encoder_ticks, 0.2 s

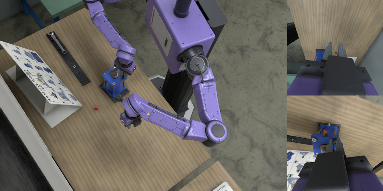R joints 81 14 90 116 -62 -111 -79, 319 46 176, 0 1 -100, -59 81 0, 12. L joints 70 80 119 125 -44 -124 -172, 402 320 261, 0 0 -100, 98 17 0, 22. Torso joints 826. Base. Camera 667 755 1688, -24 -34 -91, -91 40 9
2975,2210,3072,3363,1340,780,1151,12,2845,2963,3407,3472,1548,635,86,22,826,0,0,2048

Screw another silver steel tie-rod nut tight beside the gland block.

3041,2206,3023,3363,1345,857,1536,0,2845,2963,3407,3472,1548,635,85,22,826,0,0,2048
